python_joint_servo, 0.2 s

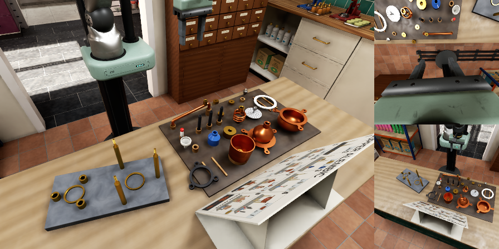R joints -20 15 3 97 -1 69 18, 485 184 328, -1 0 -100, 8 -100 0, 59. Torso joints 583. Base. Camera 1053 -181 588, -61 39 -69, 51 86 4
arm.servo_j([-0.349, 0.265, 0.052, 1.688, -0.015, 1.198, 0.321])
arm.gripper.move(0.059)
torso.move(0.583)
base.move(0.000, 0.000, 0.000)

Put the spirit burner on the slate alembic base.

arm.servo_j([-0.345, 0.388, 0.058, 1.612, -0.022, 1.139, 0.285])
